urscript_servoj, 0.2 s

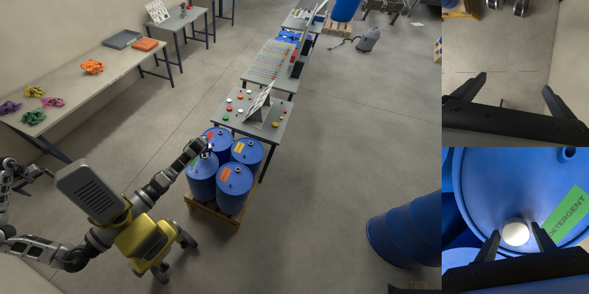R joints 21 118 -80 86 -45 44 162, 138 -663 27, 0 0 -100, 52 85 0, 62. L joints 122 28 -87 69 -68 116 -133, 469 168 385, 0 0 -100, 0 100 0, 110. Torso joints 414. Base. Camera -483 -102 1257, 38 -46 -80, -77 -64 1
servoj([0.3580, 2.0581, -1.3963, 1.4986, -0.7801, 0.7622, 2.8354]) # right
rq_move(111) # right
servoj([2.1283, 0.4855, -1.5265, 1.2082, -1.1900, 2.0165, -2.3204]) # left
rq_move(0) # left
set_torso([0.414])
set_base([0.000, 0.000, 0.0000])

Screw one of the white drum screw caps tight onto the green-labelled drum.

servoj([0.4448, 2.0522, -1.4258, 1.4977, -0.8524, 0.7961, 2.5656]) # right
rq_move(110) # right
servoj([2.1298, 0.4845, -1.5261, 1.2066, -1.1895, 2.0180, -2.3206]) # left
set_base([0.000, 0.000, -0.0001])
